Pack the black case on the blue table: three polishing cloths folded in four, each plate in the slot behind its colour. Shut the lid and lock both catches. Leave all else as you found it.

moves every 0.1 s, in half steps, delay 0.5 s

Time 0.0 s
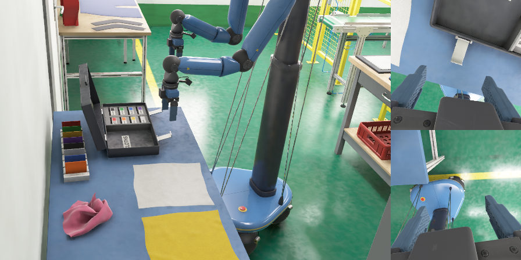C530 R493720812500600500464500593094e567685831 L491734692500600500464500593094e567675718

hold
E509499
E531496
E563492
E595488
E621484
E637482
E641481
E632483
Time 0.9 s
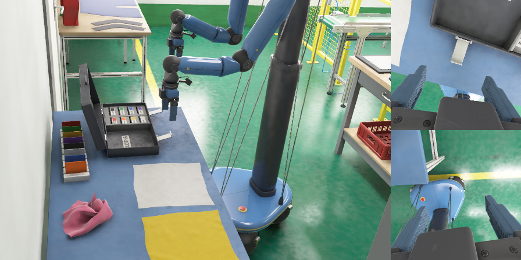C530 R493720812500600500464500593094e567685831 L491734692500600500464500593094e567675718

E611486
E580490
hold
hold
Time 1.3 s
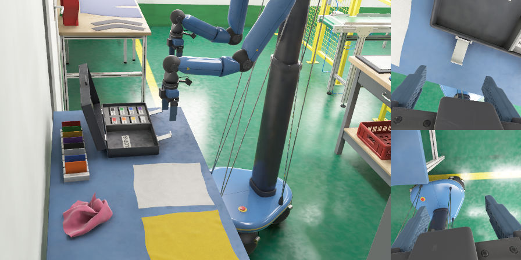C530 R493720812500600500464500593094e567685831 L491734692500600500464500593094e567675718

hold
hold
hold
hold
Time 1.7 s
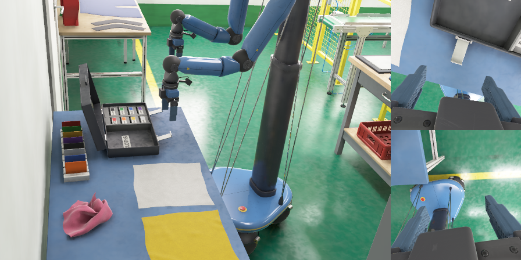C530 R493720812500600500464500593094e567685831 L491734692500600500464500593094e567675718

hold
E497500
E479502
E449506
E415511
E387515
E370517
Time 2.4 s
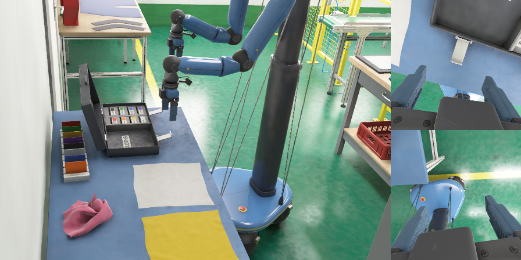C530 R493720812500600500464500593094e567685831 L491734692500600500464500593094e567675718

E368517
E380515
E405512
E440508
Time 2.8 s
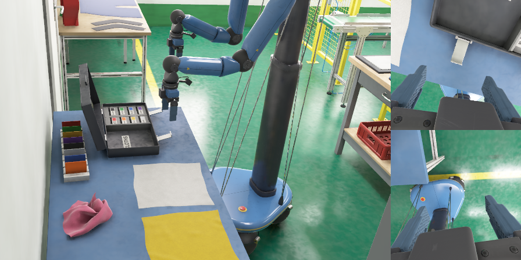C530 R493720812500600500464500593094e567685831 L491734692500600500464500593094e567675718

hold
hold
hold
hold
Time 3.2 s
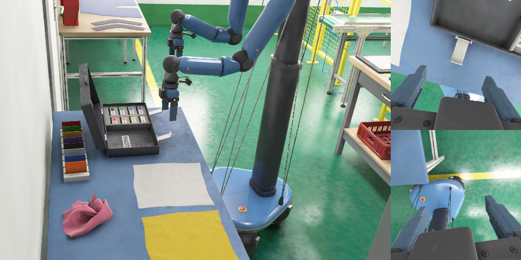C530 R493720812500600500464500593094e567685831 L491734692500600500464500593094e567675718

hold
hold
hold
B501503500
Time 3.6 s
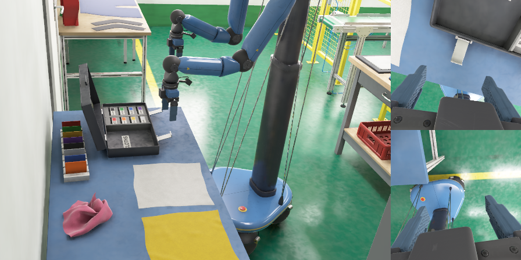C530 R493720812500600500464500593094e567685831 L491734692500600500464500593094e567675718

B502509499
L501500498 B504516497
B506523496
B508530496
B509536495
B511542494
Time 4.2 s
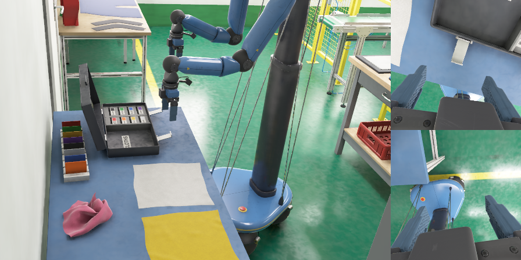C530 R493720812500600500464500593094e567685831 L491734691500600500464500593094e567675717

B512547493
B513552492
B514556492
B516560491
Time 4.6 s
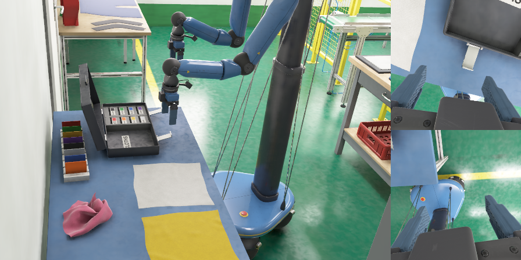C530 R495720801500600500465500594094e568685821 L491734681500600500465500594094e567675707

B517563491
B517565491
B517567490
B518568490
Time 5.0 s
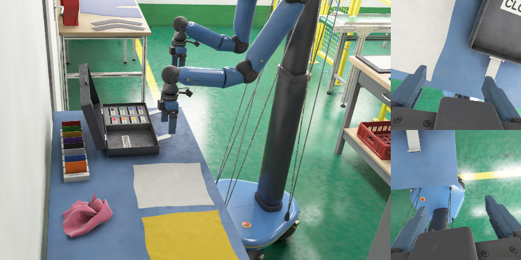C530 R498720781500600500467500595094e572685801 L491734661500600500467500595094e568675687

B518568490
B517566490
B517565490
B516563491
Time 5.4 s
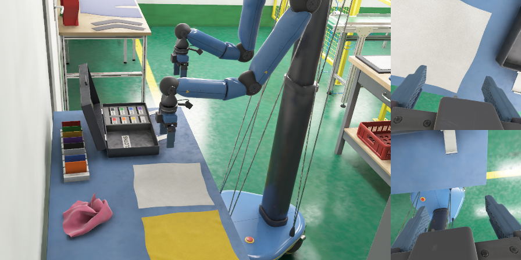C530 R501720751500600500471500596094e576685765 L491734631500600500470500596094e568675652

B515560492
B515556492
B514552492
B512547493
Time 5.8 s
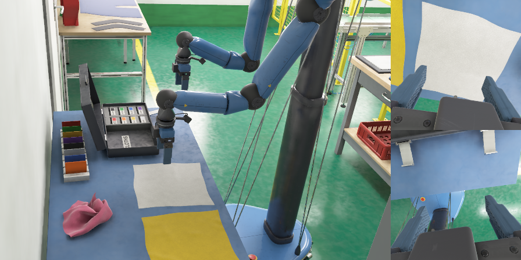C530 R503720727500600500473500596094e578685743 L489734607500600500473500596094e567675629

B510541494
B509535495
B508529496
B506523497
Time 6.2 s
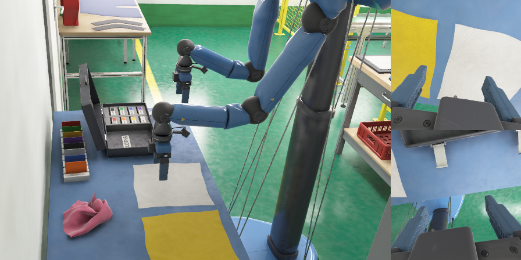C530 R504720702500600500476500597094e579685716 L487734583500600500476500597094e566675603

B504516497
B502508498
hold
hold
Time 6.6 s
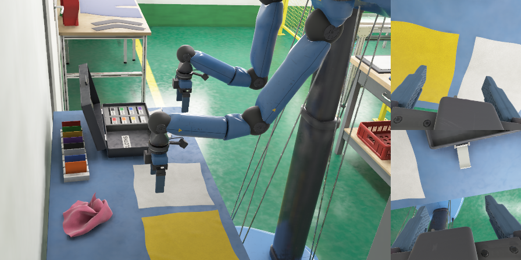C530 R505720686500600500477500597094e580685697 L486734567500600500477500597094e565675584

hold
R500508500e500508500 L500506500e500508500
R501520496e500522500 L501522496e500522500
R501534496e500536500 L501538496e500536500
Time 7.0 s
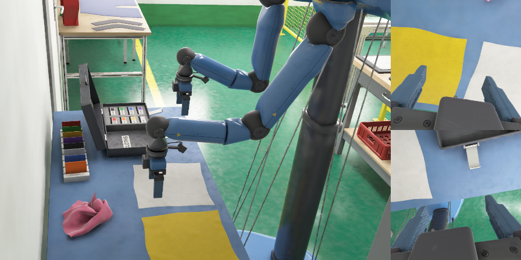C530 R505720680500600500478500598094e580685689 L485734562500600500478500598094e564675577

R500546498e502542500 L500548498e500542500
R500552502e502542500 L500550502e500542500
R499548504e502540500 L500546502e500540500
R500540502e500540500 L500538502e500540500
